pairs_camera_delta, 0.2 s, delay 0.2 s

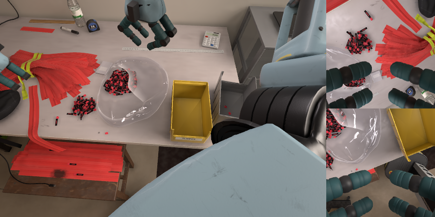R -39 -165 439, -1 53 85, 89 39 -24, 18, tips 19 -17 109, 19 17 109, -19 17 109, -19 -17 109. L -427 -93 480, -16 21 96, -83 -55 -2, 18, tips 19 17 109, 19 -17 109, -19 -17 109, -19 17 109. Camera 673, 1 -53 -85

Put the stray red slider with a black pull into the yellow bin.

R: position x=-28 y=+10 z=-9 rotation rx=+0.4 ry=-13.6 rz=-21.3 grip=+1 thumb thumb_x=+0 thumb_y=+0 thumb_z=+0 index index_x=+0 index_y=+0 index_z=+0 middle middle_x=+0 middle_y=+0 middle_z=+0 ring ring_x=+0 ring_y=+0 ring_z=+0 | L: position x=-32 y=-1 z=+29 rotation rx=+9.9 ry=-6.3 rz=-25.3 grip=+1 thumb thumb_x=+0 thumb_y=+0 thumb_z=+0 index index_x=+0 index_y=+0 index_z=+0 middle middle_x=+0 middle_y=+0 middle_z=+0 ring ring_x=+0 ring_y=+0 ring_z=+0
